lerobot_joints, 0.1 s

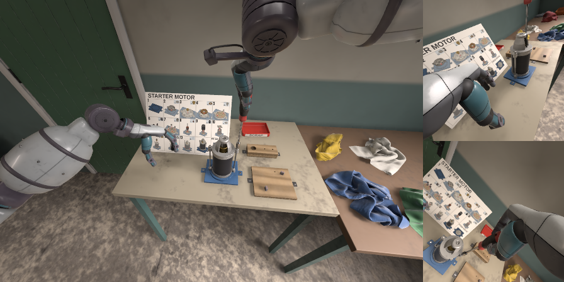R joints 155 35 -116 124 73 -72 78, 646 -53 372, 9 -19 -98, 99 16 6, 11, tips 21 37 152, 23 82 155, 9 55 79. L joints 49 56 -22 116 80 -70 5, 618 244 126, -18 -25 -95, -81 58 0, 84, tips 22 -6 153, 33 -110 155, 9 -110 154. Torso joints 466. Base. Camera 205 7 611, 73 7 -68, 9 -100 0
{"right_j1.pos": 154.5, "right_j2.pos": 34.9, "right_j3.pos": -116.0, "right_j4.pos": 123.7, "right_j5.pos": 73.1, "right_j6.pos": -71.9, "right_j7.pos": 78.4, "right_grip.pos": 9, "right_thumb_x.pos": 21.1, "right_thumb_y.pos": 37.5, "right_thumb_z.pos": 152.1, "right_index_x.pos": 23.5, "right_index_y.pos": 82.3, "right_index_z.pos": 154.7, "right_middle_x.pos": 8.9, "right_middle_y.pos": 55.3, "right_middle_z.pos": 78.5, "left_j1.pos": 48.9, "left_j2.pos": 56.3, "left_j3.pos": -22.2, "left_j4.pos": 115.5, "left_j5.pos": 79.8, "left_j6.pos": -70.1, "left_j7.pos": 5.2, "left_grip.pos": 71, "left_thumb_x.pos": 21.6, "left_thumb_y.pos": -5.9, "left_thumb_z.pos": 153.3, "left_index_x.pos": 33.5, "left_index_y.pos": -110.2, "left_index_z.pos": 154.7, "left_middle_x.pos": 8.8, "left_middle_y.pos": -110.4, "left_middle_z.pos": 154.3, "t1.pos": 466.0, "forward.pos": 0.0, "left.pos": 0.0, "turn_left.pos": 0.0}

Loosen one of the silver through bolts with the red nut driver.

{"right_j1.pos": 152.4, "right_j2.pos": 42.7, "right_j3.pos": -114.8, "right_j4.pos": 124.7, "right_j5.pos": 73.9, "right_j6.pos": -56.8, "right_j7.pos": 53.5, "right_grip.pos": 0, "right_thumb_x.pos": 27.3, "right_thumb_y.pos": 77.6, "right_thumb_z.pos": 135.0, "right_index_x.pos": 31.1, "right_index_y.pos": 40.6, "right_index_z.pos": 136.3, "right_middle_x.pos": 8.8, "right_middle_y.pos": 55.3, "right_middle_z.pos": 79.0, "left_j1.pos": 49.1, "left_j2.pos": 56.3, "left_j3.pos": -22.3, "left_j4.pos": 115.4, "left_j5.pos": 79.8, "left_j6.pos": -70.2, "left_j7.pos": 5.2, "left_grip.pos": 71, "left_thumb_x.pos": 21.7, "left_thumb_y.pos": -5.5, "left_thumb_z.pos": 153.3, "left_index_x.pos": 33.7, "left_index_y.pos": -110.0, "left_index_z.pos": 154.6, "left_middle_x.pos": 8.8, "left_middle_y.pos": -110.7, "left_middle_z.pos": 154.4, "t1.pos": 465.5, "forward.pos": 0.1, "left.pos": 0.2, "turn_left.pos": 0.0}
